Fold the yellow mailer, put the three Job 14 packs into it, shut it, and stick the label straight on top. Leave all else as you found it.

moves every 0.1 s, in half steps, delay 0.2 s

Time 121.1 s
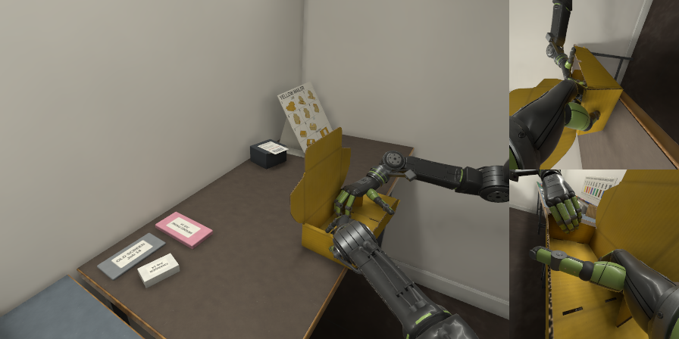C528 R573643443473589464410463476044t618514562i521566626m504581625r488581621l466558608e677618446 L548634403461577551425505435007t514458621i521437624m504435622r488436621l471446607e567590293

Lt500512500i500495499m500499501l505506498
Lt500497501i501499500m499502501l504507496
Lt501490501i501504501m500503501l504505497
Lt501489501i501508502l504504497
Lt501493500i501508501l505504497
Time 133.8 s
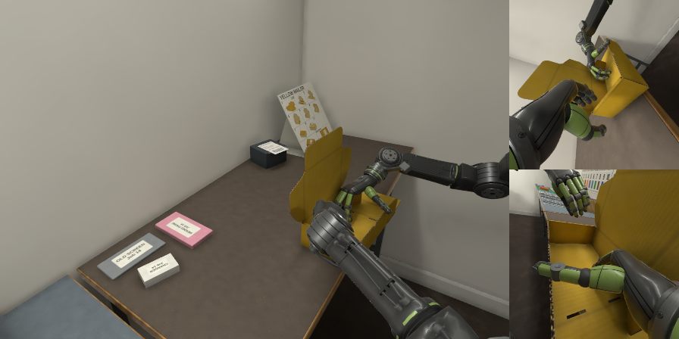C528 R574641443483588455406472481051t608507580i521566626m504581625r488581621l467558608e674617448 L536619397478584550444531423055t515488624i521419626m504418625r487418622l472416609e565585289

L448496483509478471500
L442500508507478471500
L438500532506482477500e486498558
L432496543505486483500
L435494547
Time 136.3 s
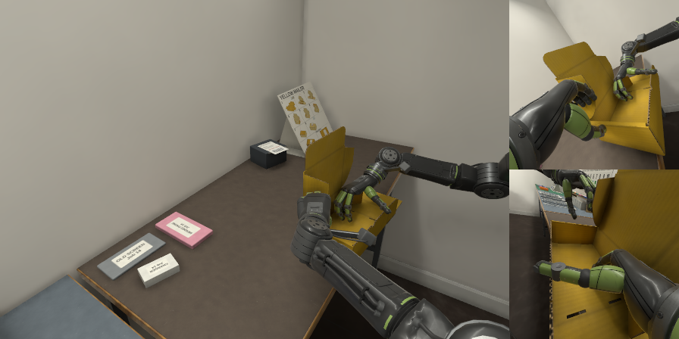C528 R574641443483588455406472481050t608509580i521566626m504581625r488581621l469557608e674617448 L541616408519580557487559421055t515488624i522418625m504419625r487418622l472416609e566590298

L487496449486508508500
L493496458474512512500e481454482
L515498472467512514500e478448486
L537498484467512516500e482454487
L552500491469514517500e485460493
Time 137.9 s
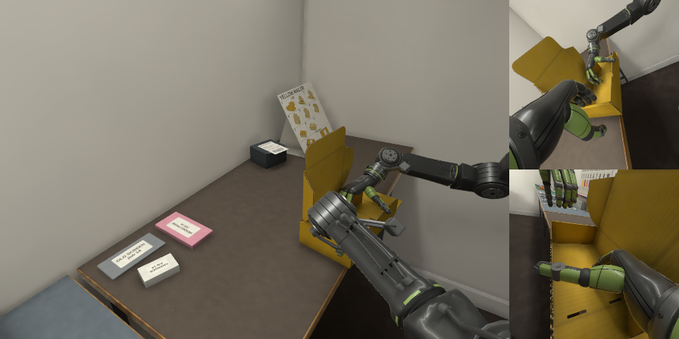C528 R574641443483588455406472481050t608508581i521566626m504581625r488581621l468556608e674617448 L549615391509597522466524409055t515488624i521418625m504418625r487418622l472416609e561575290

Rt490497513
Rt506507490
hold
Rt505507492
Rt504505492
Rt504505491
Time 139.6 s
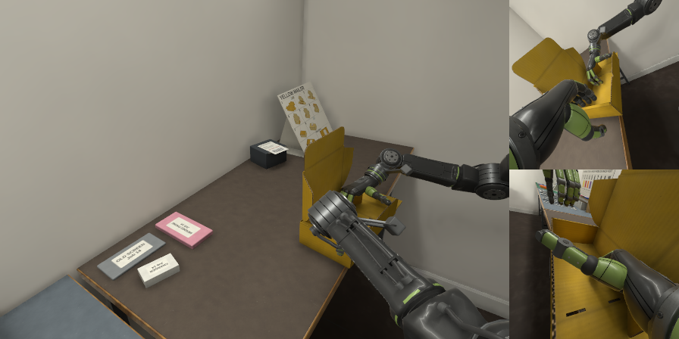C528 R574642443481589458407471479031t622527548i521566626m504581625r488581621l469557608e675617447 L549615391509597522466524409055t515488624i521418625m504418625r487418622l472416609e561575290

R503448496
R510422492502502500500
R519428487514506500500
R525446482527512499500 L504498503
R528456481533516498500 L515500521496490501500
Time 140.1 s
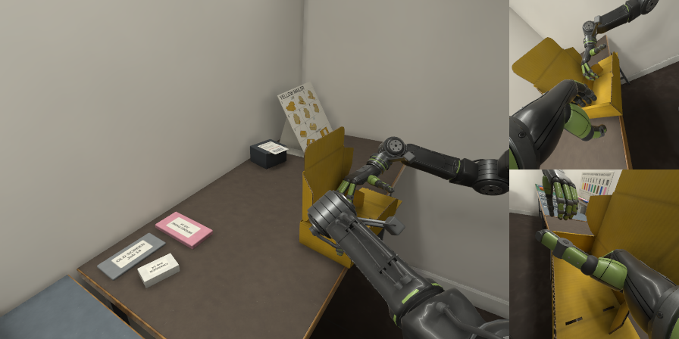C528 R576628442481591464406472481031t622527548i521566626m504581625r488581621l467558608e677615451 L549615391509597522466524409055t515488624i521418625m504418625r487418622l472416609e561575289

R526458478535516498500 L529502542489478504500
R526458478533514498500 L536504551487472504500
R525462482531512497500 L532502550489474504500
R516476489520508500500 L521500530493484503500e491482527
R505490495
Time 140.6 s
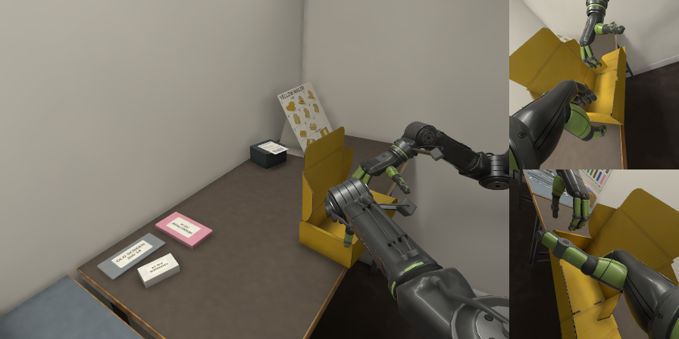C528 R583618438480598494403479486031t622527548i521566626m504581625r488581621l467558608e681613454 L555617401503599514483515403055t515488624i521418625m504418625r487418622l472416609e559571297

hold
hold
hold
hold
hold
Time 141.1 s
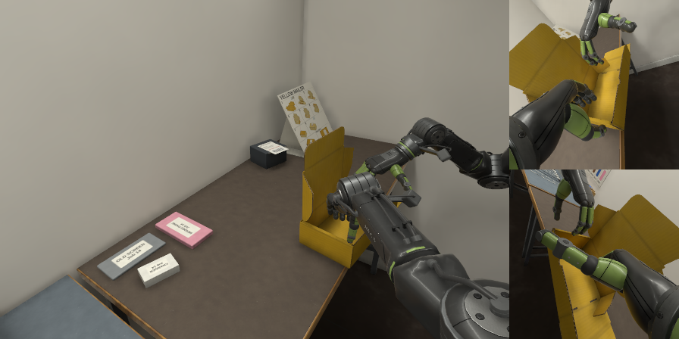C528 R583617437479598497403479487031t622527548i521566626m504581625r488581621l467558608e681613454 L556617403503599514485514402055t515488624i521418625m504418625r487418622l472416609e558570298

L501498496
L501498494
hold
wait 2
R530500524500512500500t489485528i500516500m500501500r500502501l506527501 L510508534494498501500t500512500i500488500m500489500r501488500l500490498
R558502549500524502500t468475553 L518516568489496502500t500523499i500480500m500477500r501478500l500482494
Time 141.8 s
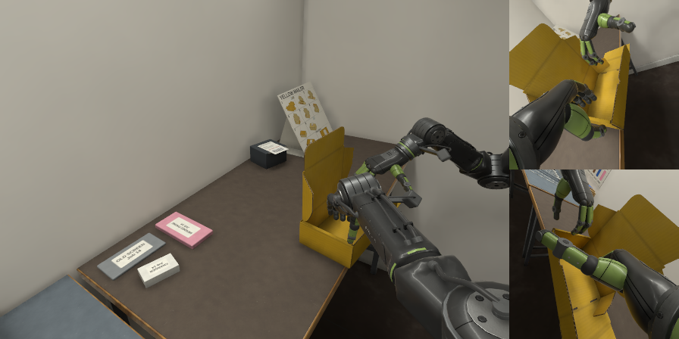C528 R583617437479598497403479487031t622527548i521566626m504581625r488581621l467558608e681613454 L556617402503599514485514402055t515488624i521418625m504418625r487418622l472416609e558570297

R570502561501528504500t440473564r500501500 L525522579487496502500t500522499i500480500m500478500l500483494
R570502561501526504500t416484550 L518532570487496504500
R567502558500526502500t422496527 L507552550489500504500i500494499r500494499l500496498
R562502552500526502500 L499568530491506503500
R538500529502516500500t478507501 L493572517496516501500
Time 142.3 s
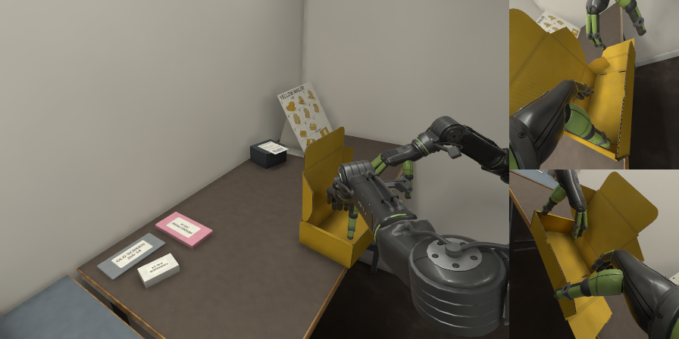C528 R600618453476597502403476510069t537498623i521582626m504582625r488582621l472585609e703610454 L560626420501600502488502401096t515512623i521396625m504394625r488396622l472396603e560572319

R513498506t494508499l501500500 L491562515498522502500e523532543
Rt498509499 L494546509500516500500e517520529
Rt500502500i499498500m500499500e495506495 L500530502
R500498498t501515500i499491499m500495499 L500524498
Rt500506500i500498500m500499500 L503522496
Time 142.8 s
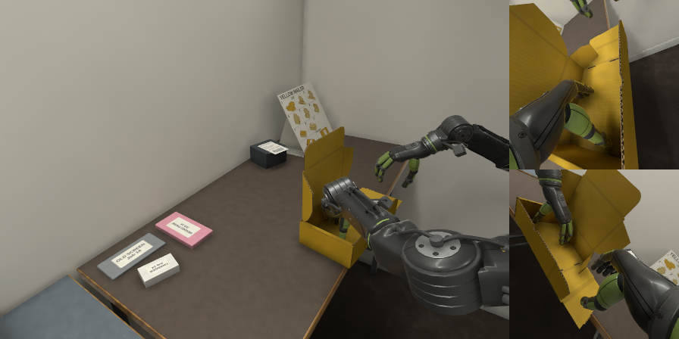C528 R605619457476597504404476517059t515508624i521581626m504582625r488582621l472585609e708610451 L558641424501600500475500403096t515512623i521395625m504394625r488393621l472396602e564579328

Rt501517498i500494499m500497499 L501522494m500498501
Rt499496500i500506500m500503501 L501520494
Ri500505500 Lm500497502
hold
Lt501499500
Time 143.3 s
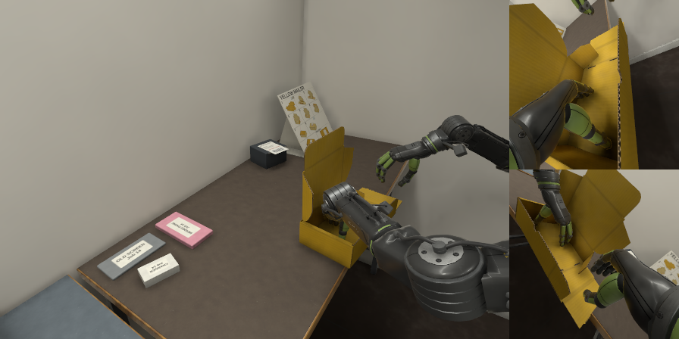C528 R605618457476597504404476517052t515514624i521581625m504581626r488582621l472585609e708610451 L558641424501600503476503403096t515513623i521395625m505396625r488393621l472396602e565581328

Lm499495501
hold
R498500502 Lm499495501
hold
Lm499494501
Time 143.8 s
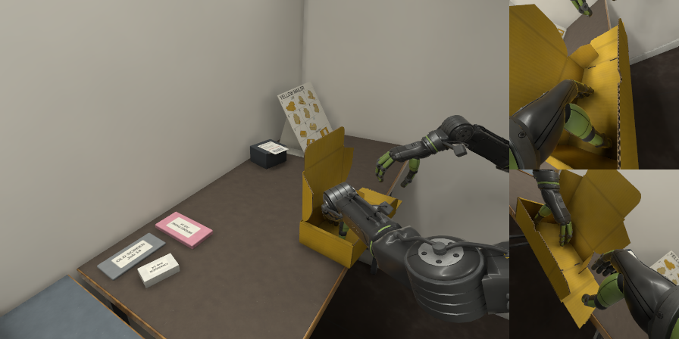C528 R605618457476597504404476517055t515512625i521582625m504582626r488582621l472585609e708610451 L558641424501600503475504403096t515513623i521395625m505395625r488393621l472396602e565581327

hold
Lm498493501
Lt500499500m498493500
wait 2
Lt500499500m498493500
Lt500498500
Lt501497500m498492499
Lt501497501
Lt501497501
hold
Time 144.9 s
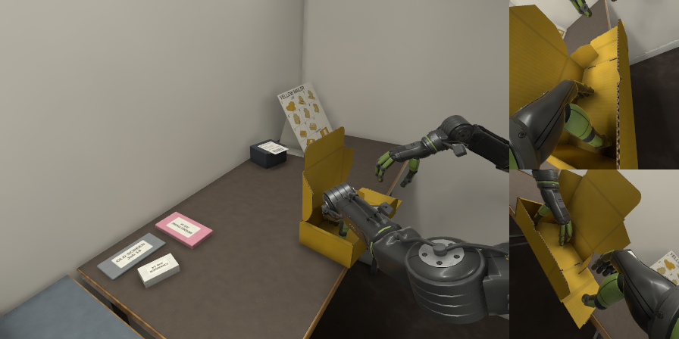C528 R605618457476597504404476517055t515512625i521582625m504582626r488582621l472585609e708610451 L558641424501600503475504403096t515511622i521395625m504393625r488393621l472396602e565581327

hold
Lm499497501
Lm499498501
hold
Lm499499501
hold
Lm500500501
hold
Lm500501501
Lm500502501
hold
Lm500503502
hold
Lm500503502
Lm500503502
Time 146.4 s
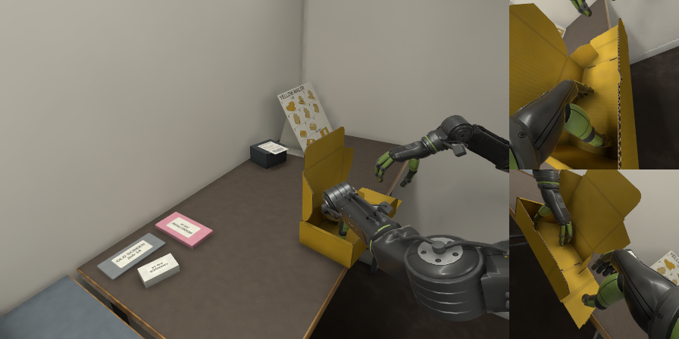C528 R605618457476597504404476517055t515512625i521582625m504582626r488582621l472585609e708610451 L558641424501600503476503403096t516511623i521395625m504392625r488393621l472396602e565581328

Lm500504502
hold
R497504504500502500500
R484528522499504496500 Lm500505502
R468556541497504491500
R460568552497506491500
R461566546499508492500
R465544502501516496500 Lm500505502
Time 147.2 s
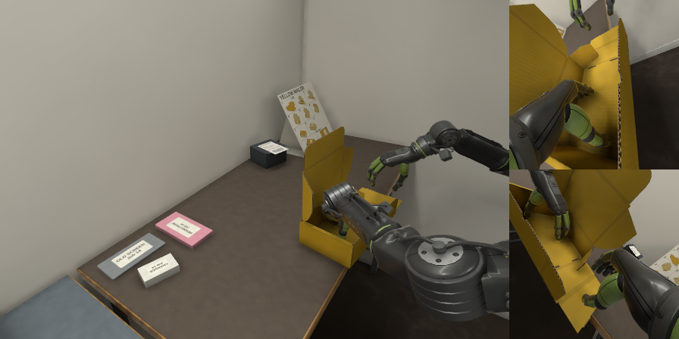C528 R598631467482598503404482521055t515512625i521582625m504582626r488582621l472585609e703611452 L558641424501600503475503403096t516511623i521395625m504392625r488393621l472396602e565581328

R467520460500526498500
R466508437500530500500 Lm500505502
R466506437502530500500 L502520490t500497500
R461506442508530499500
R454502447512528500500
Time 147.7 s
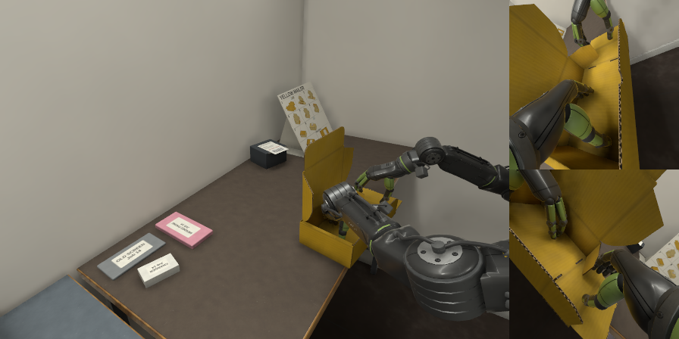C528 R590636457485599507411483542055t515512625i521582625m504582626r488582621l472585609e690621440 L558641424501600503475503403096t516510623i521395625m504393625r488393621l472396602e565581328

R448502458516522501500 Lt500497501m500506501
R444502472518516501500
R442502484518508503500 Lm500507501
R445502490515504505500e459498491 Lm500507502
R466502496510500504500e479496504
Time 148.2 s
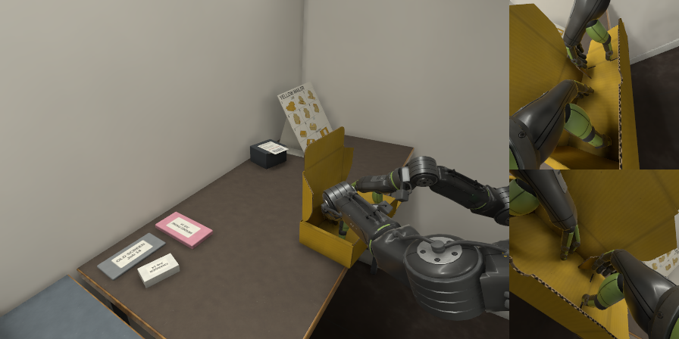C528 R576637448486596523420475555055t515512625i521582625m504581626r488582621l472585609e673626427 L558642424501600503475503403096t516510623i521395625m504393625r488393621l472396602e565581328

R496500499e501498508 Lt499497501
R545496508488496498500m500503500
R584494521477494494500m499503500 Lt499498500
R587496548483494495500 Lm500508503
R577498572492496497500
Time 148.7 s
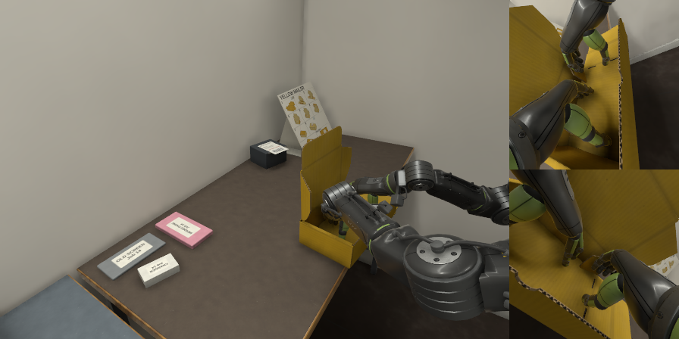C528 R581637449485597519419477554055t515512625i521582625m504582626r488582621l472585609e678626431 L558641424501600503475503403096t516509623i521395625m504393625r488393621l472396602e565581328

R571500584496490499500m500499500 Lt500497501m501508503
R570498577498482502500
R572496551499480504500 Lm501508502
R574496519499478504500
R574496481497478504500 Lt499498501m500508502
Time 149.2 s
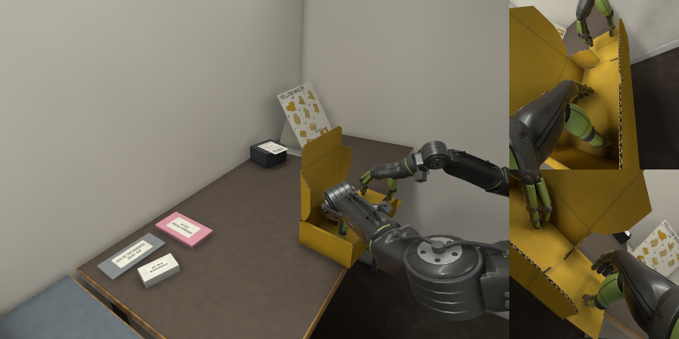C528 R601637468483598513413479545055t515512625i521582625m504582626r488582621l472585609e703617444 L558641424501600503476503403096t516510623i521395625m504393625r488393621l472396602e565581328

R575496454497478504500 Lt499498500
R575498442498480502500
R576500440498480502500
R575500442498478502500
R567498443498480502500
